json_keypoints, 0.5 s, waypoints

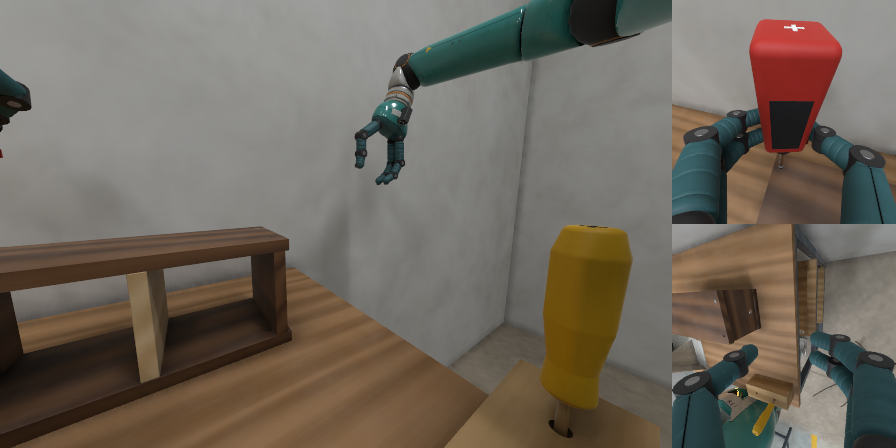R 529 -390 262, 2 42 -91, -2 -91 -42, 54, tips 0 -36 145, 12 35 147, -12 35 147. L 571 134 290, 88 18 -43, 21 -98 1, 35, tips 0 27 145, 12 -26 145, -12 -25 145. Base. Camera 174 -53 215, 82 -56 -14, -57 -83 0
{"right": {"points": [526.5, -440.0, 371.2, 529.9, -356.6, 277.5, 528.3, -423.7, 246.8], "thumb": [0.0, -36.1, 145.2], "index": [11.5, 35.0, 146.5], "middle": [-11.5, 34.8, 146.6]}, "left": {"points": [465.2, 112.1, 342.0, 577.0, 107.0, 290.6, 565.5, 161.1, 290.0], "thumb": [0.0, 27.2, 145.2], "index": [11.5, -25.5, 145.4], "middle": [-11.5, -24.8, 145.4]}, "base": [0.0, 0.0, 0.000]}

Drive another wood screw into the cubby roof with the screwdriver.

{"right": {"points": [528.0, -439.7, 370.5, 531.3, -356.2, 276.7, 529.6, -423.6, 245.9], "thumb": [0.0, -36.4, 145.2], "index": [11.5, 35.6, 146.7], "middle": [-11.5, 35.2, 146.7]}, "left": {"points": [467.4, 114.4, 328.6, 576.4, 115.5, 274.6, 568.5, 155.0, 274.5], "thumb": [0.0, -10.2, 126.5], "index": [11.5, 2.3, 136.0], "middle": [-11.5, 2.8, 135.9]}}
